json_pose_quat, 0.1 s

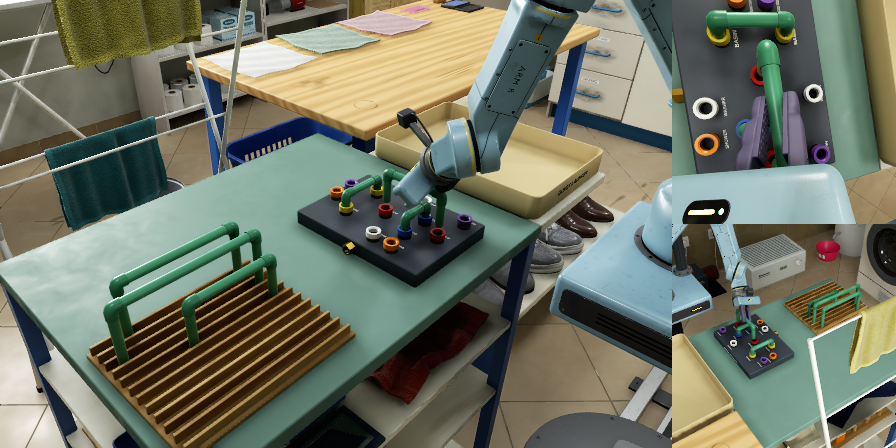R 462 221 126, 72 -26 -65, 0 -93 38, 13. Camera -71 953 612, 59 -60 -54, -71 -70 0
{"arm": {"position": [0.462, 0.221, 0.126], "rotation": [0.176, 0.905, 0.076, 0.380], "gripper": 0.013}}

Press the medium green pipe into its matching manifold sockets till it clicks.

{"arm": {"position": [0.462, 0.222, 0.119], "rotation": [0.170, 0.905, 0.078, 0.382], "gripper": 0.000}}
